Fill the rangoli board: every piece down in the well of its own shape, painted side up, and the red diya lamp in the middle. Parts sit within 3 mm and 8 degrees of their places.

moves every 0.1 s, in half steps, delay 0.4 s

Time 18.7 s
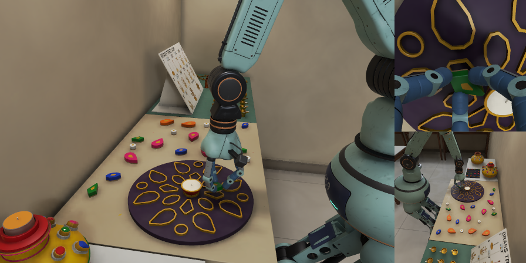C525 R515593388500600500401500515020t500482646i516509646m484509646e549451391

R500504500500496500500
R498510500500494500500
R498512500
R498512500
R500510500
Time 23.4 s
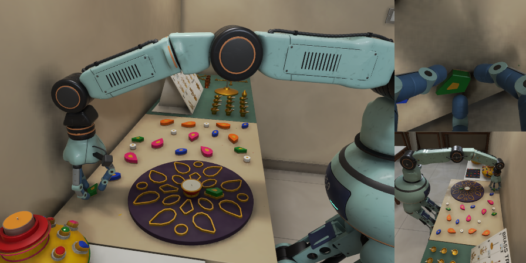C525 R433600389500600500408500462033t500476646i521512647m478512647e517513391

R500498500t500501499i499499499m501499499
R500488500t500504497i494496496m506496496
R502478500t500508495i489493493m512493493
R512460497t500511495i486492493m514492493
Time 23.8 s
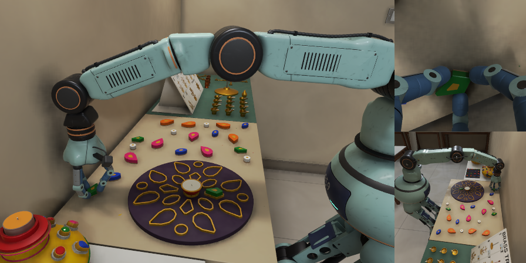C525 R433600389500600500408500462023t500481647i516509647m483510647e517513390

R529446492
R559450484
R588464478502502498500
R608480473
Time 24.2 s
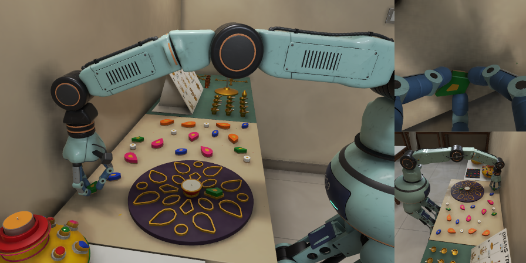C525 R434597389500600500408500462021t500481646i515508646m484510646e518507390

R620494470
R622500470
R620502470500502498500
R618504470
